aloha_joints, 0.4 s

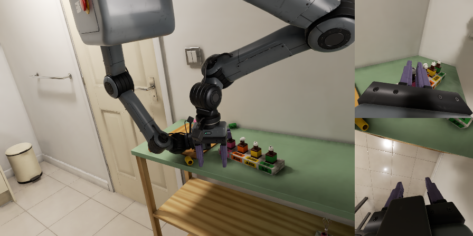R joints 61 23 -124 124 -65 -47 144, 151 -120 123, 0 0 -100, 71 -71 0, 60. L joints -1 19 -72 59 54 40 -139, 350 50 89, 81 -57 12, -57 -82 0, 14. Torso joints 657. Base. Camera -231 -683 538, 42 83 -36, 86 -50 -14
[-0.016, 0.324, -1.260, 1.024, 0.937, 0.691, -2.419, 0.15, 1.059, 0.407, -2.163, 2.170, -1.139, -0.827, 2.506, 0.64, 0.657, 0.000, 0.000, 0.000]

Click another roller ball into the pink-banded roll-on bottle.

[-0.017, 0.308, -1.254, 0.992, 0.930, 0.696, -2.416, 0.00, 1.060, 0.409, -2.164, 2.175, -1.142, -0.827, 2.510, 0.64, 0.656, 0.000, 0.000, 0.000]
